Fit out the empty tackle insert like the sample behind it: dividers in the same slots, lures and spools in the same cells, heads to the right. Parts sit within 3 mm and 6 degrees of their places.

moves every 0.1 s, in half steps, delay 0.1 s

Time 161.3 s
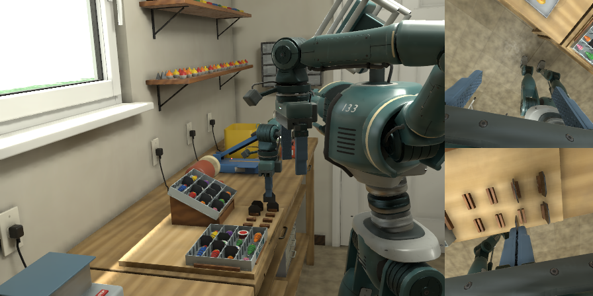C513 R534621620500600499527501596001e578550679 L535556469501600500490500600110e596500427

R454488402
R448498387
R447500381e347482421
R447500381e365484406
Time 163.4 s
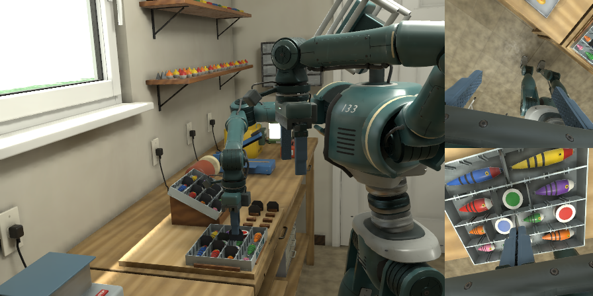C513 R506629559501600500526500597001e516551630 L535556469501600500490500600110e596500427

R500510500
R500512500
R501512502
R501510502
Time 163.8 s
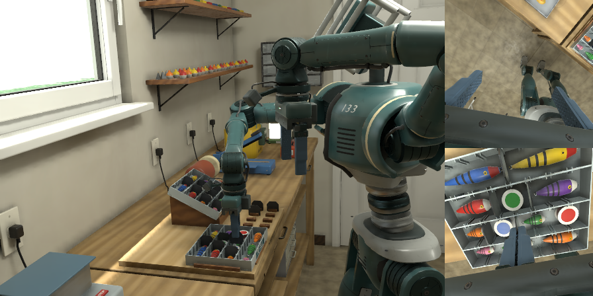C513 R506632559501600500526500597001e516553629 L535556469501600500490500600110e596500427

R500510500
R500510500
R500510500
R500510500
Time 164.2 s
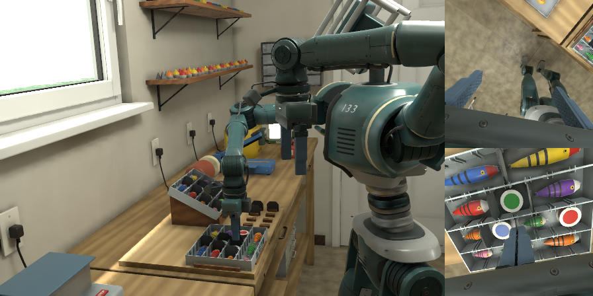C513 R506634559501600500526500597001e516554629 L535556469501600500490500600110e596500427

R500510500
R500510500
R500508500
hold
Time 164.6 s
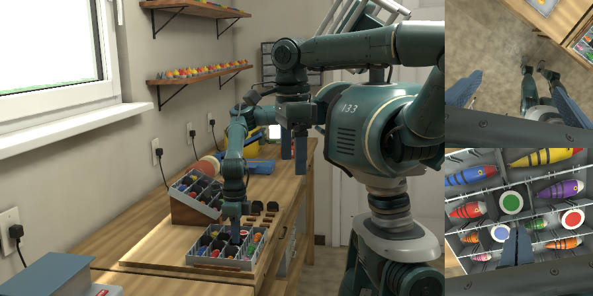C513 R506636559501600500526500597001e516555629 L535556469501600500490500600110e596500427

hold
R500502500500500500511
hold
hold
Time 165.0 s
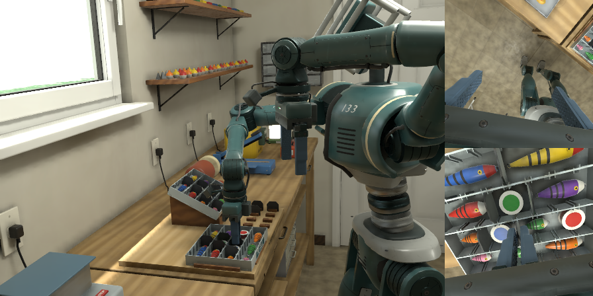C513 R506636559501600500526500597012e516555629 L535556469501600500490500600110e596500427

hold
R500490500
R500476500
R500464500
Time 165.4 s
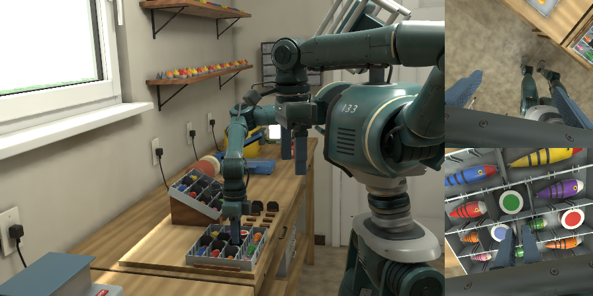C513 R506634559501600500526500597012e516554629 L535556469501600500490500600110e596500427

R500460500
R501466511
R509484527
R514496557
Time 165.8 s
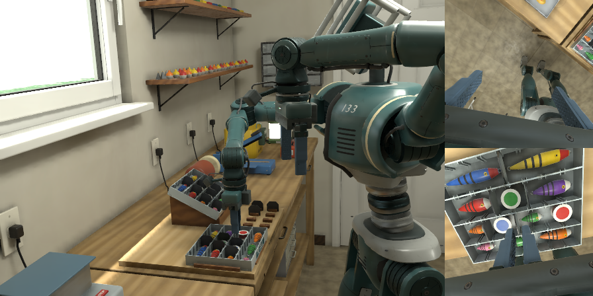C513 R507627562501600499526500597012e518550633 L535556469501600500490500600110e596500427

R522502588e541488580
R527502609
R528500615
R528500615
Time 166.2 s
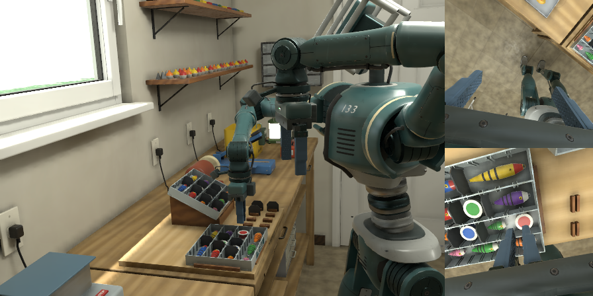C513 R512627583501600499526501597012e530548652 L535556469501600500490500600110e596501427

R530500619
R530502619
R529500617
R528504615
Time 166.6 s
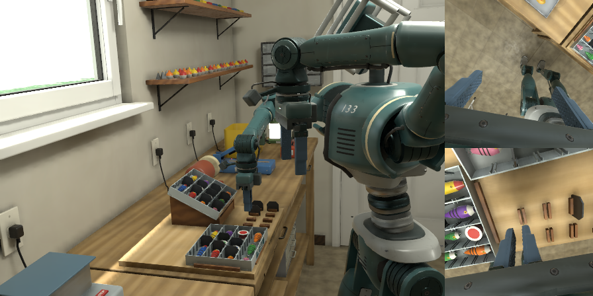C513 R518627608501600499526501597012e553549671 L535556469501600500490500600110e596501427

R526508607
R521512587
R513514555
R506512527
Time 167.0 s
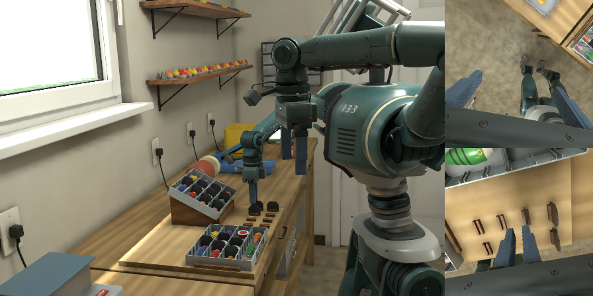C513 R523629626500600498526501597012e572550678 L535556469501600500490500600110e596501427

hold
hold
hold
R498508501
R498518501500502500500
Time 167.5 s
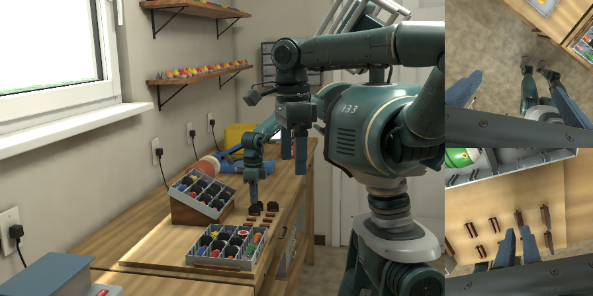C513 R523630627500600499526501597012e573551678 L535556469501600500490500600110e596501427

R498526501
R500528500
R500520500
R500510500
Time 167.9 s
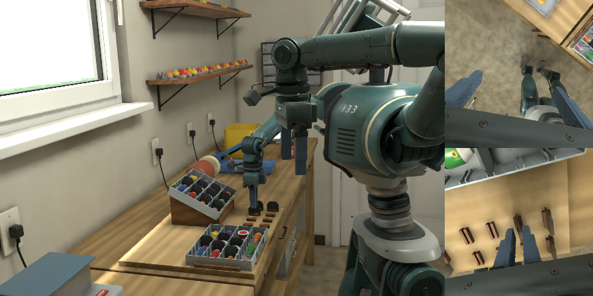C513 R523636628501600499527501596012e571551677 L535556469501600500490500600110e596501427

hold
R500502500500500500488
hold
hold
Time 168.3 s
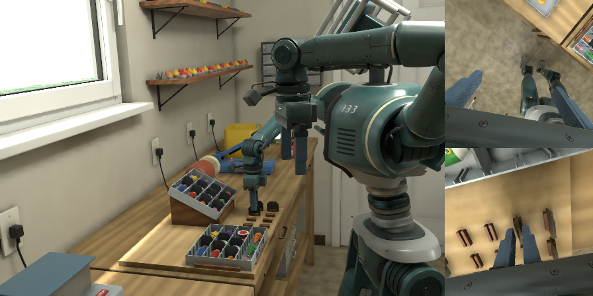C513 R523637628501600499527501596002e570551677 L535556469501600500490500600110e596501427

hold
R500498500
R500484500
R500468500
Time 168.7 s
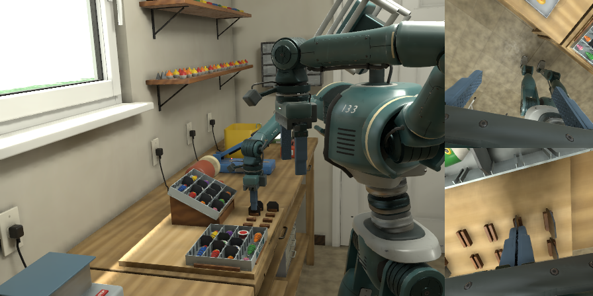C513 R523636628501600499527501596001e571551677 L535556469501600500490500600110e596501427

R499444498
R498430492
R494448469
R486474439e438486484 Le500498500
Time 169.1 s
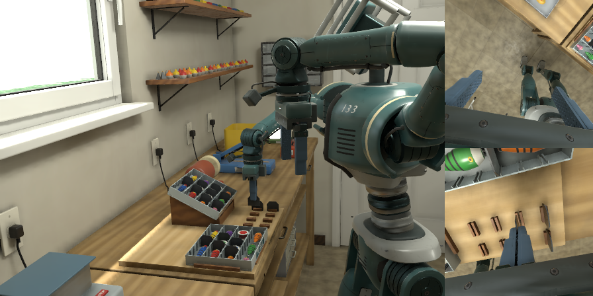C513 R522623625500600499527501596001e572550678 L535556469501600500490500600110e596501427

R476490408
R471496388
R472502378
R472502378
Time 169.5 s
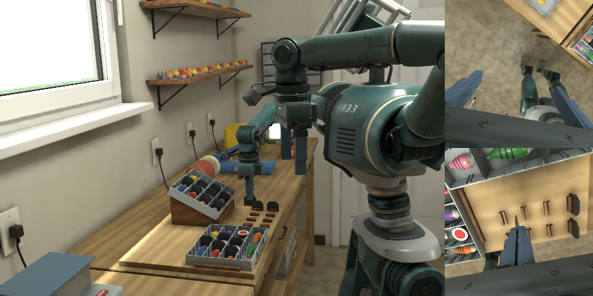C513 R518622606501600499527500596001e548547668 L535556469501600500490500600110e596500427

R471500379e388490412
R473502382e401494402
R476514396e422506411
R484524422e447512431
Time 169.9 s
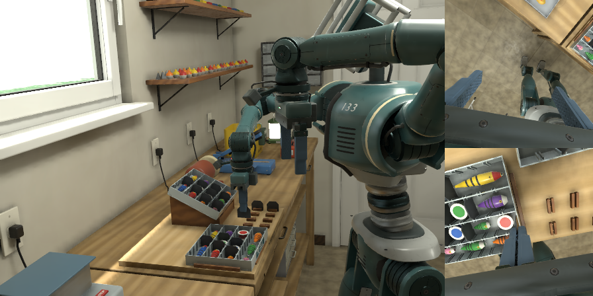C513 R512623581501600500527500596001e526547648 L535557469501600500490500600110e596500427

R489524456e470512455
R496520484
R499510498
hold
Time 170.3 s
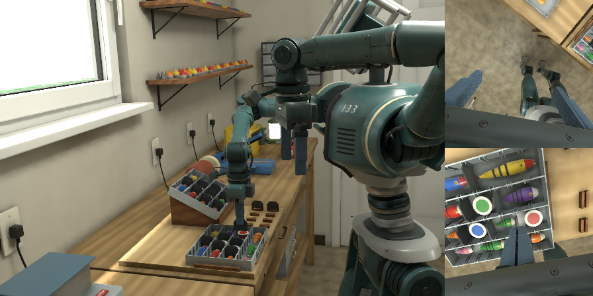C513 R510627572501600500527500596001e522548642 L535556469501600500490500600110e596500427

hold
hold
R500502500
R500504500
R503506501
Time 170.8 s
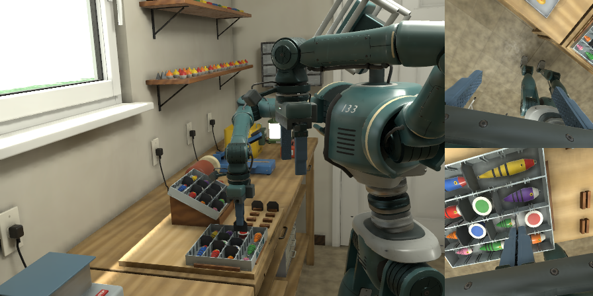C513 R510628572501600499527500596001e522549642 L535556469501600500490500600110e597500427

R503508501
R500510500
R497510499
R500510500
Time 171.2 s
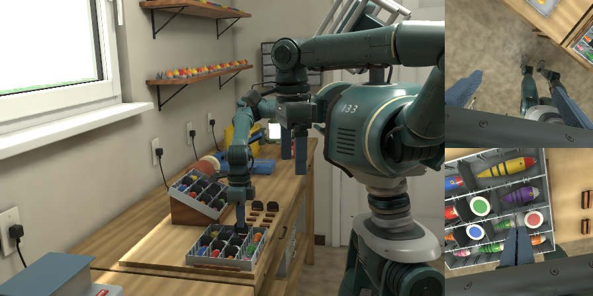C513 R510630573501600499527500596001e522550642 L535556469501600500490500600110e597500427

R500510500
R500512500
R500512500
R500510500
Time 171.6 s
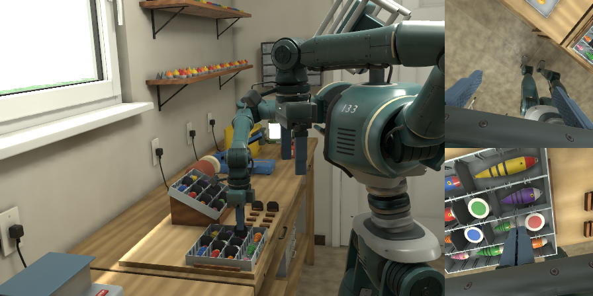C513 R510632573501600499527500596001e522551642 L535556469501600500490500600110e597500427

R500510500
R502510499
R502510499
R500510500
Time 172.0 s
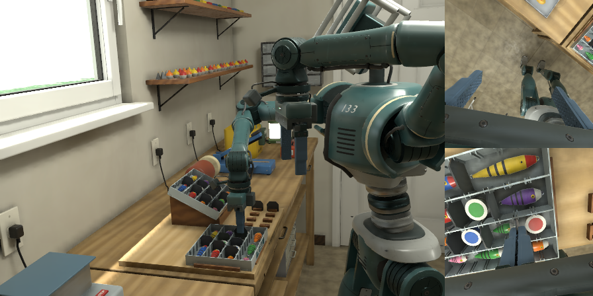C513 R510634572501600499527500596001e522552641 L535556469501600500490500600110e597500427

R500510500
R500508500
hold
hold
